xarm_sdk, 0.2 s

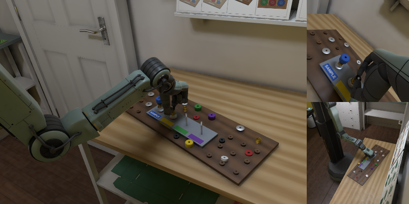R 624 29 864, 0 0 -100, 90 43 0, 5, tips 22 39 128, 24 72 130, 8 53 78, -13 51 69. Base. Camera 142 -632 1473, 43 70 -57, 80 -58 -12
arm.set_servo_cartesian([624.4, 28.6, 864.0, 179.9, 0.0, 115.3])
arm.set_gripper_position(37)
arm.move_thumb(22.4, 38.7, 128.1)
arm.move_index(24.4, 72.2, 130.1)
arm.move_middle(8.0, 53.4, 77.9)
arm.move_ring(-13.4, 50.6, 68.9)
base.move(0.0, 0.0, 0.0)

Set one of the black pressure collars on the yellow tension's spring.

arm.set_servo_cartesian([624.3, 28.6, 860.8, 179.8, 0.1, 115.3])
arm.set_gripper_position(31)
arm.move_middle(8.1, 53.5, 77.9)
base.move(-0.1, 0.0, 0.0)
